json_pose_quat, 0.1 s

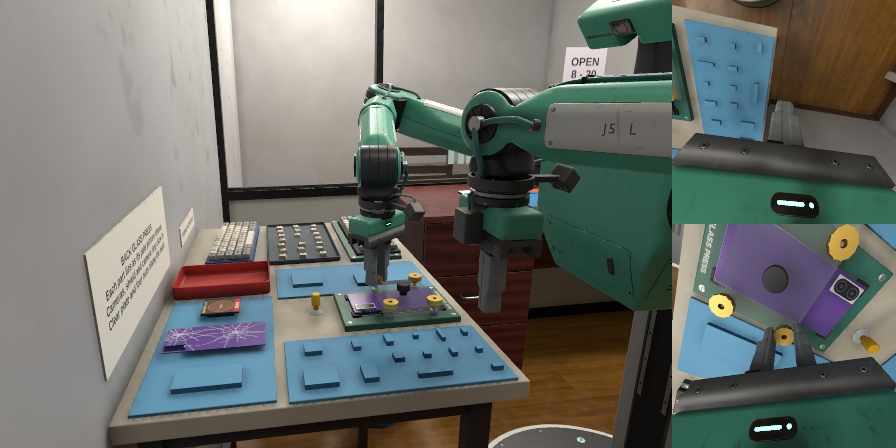R 515 -56 46, 0 0 -100, 76 65 0, 22. L 447 258 137, 1 0 -100, -2 100 0, 0. Base. Camera 692 735 377, -12 -95 -27, -99 13 -1
{"right": {"position": [0.515, -0.056, 0.046], "rotation": [0.001, 0.421, 0.907, 0.001], "gripper": 0.022}, "left": {"position": [0.447, 0.258, 0.137], "rotation": [0.003, -0.012, 1.000, 0.001], "gripper": 0.000}, "base": [0.000, 0.000, 0.000]}

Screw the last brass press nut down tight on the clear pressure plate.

{"right": {"position": [0.515, -0.057, 0.046], "rotation": [0.001, 0.631, 0.776, 0.000], "gripper": 0.013}}
